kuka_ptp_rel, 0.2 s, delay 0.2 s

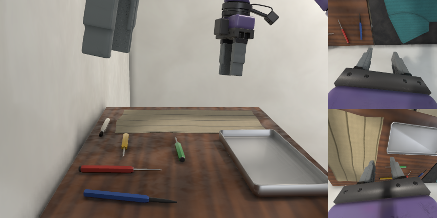R joints 138 8 62 103 -26 -68 60, 400 68 154, 6 16 -99, -52 85 11, 43. L joints 128 70 73 58 -41 -128 33, 504 612 251, 18 0 -98, 1 100 0, 56. Torso joints 646. Base. Camera 352 1038 280, 20 -95 -22, -98 -21 0

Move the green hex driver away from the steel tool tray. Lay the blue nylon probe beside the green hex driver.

R: PTP_REL {A1 -11.81, A2 -3.69, A3 4.75, A4 -10.57, A5 -3.58, A6 -1.04, A7 -22.25}
R: GRIP(30.1)
L: PTP_REL {A1 -3.30, A2 1.94, A3 -1.28, A4 7.05, A5 -3.69, A6 7.75, A7 1.10}
L: GRIP(29.8)
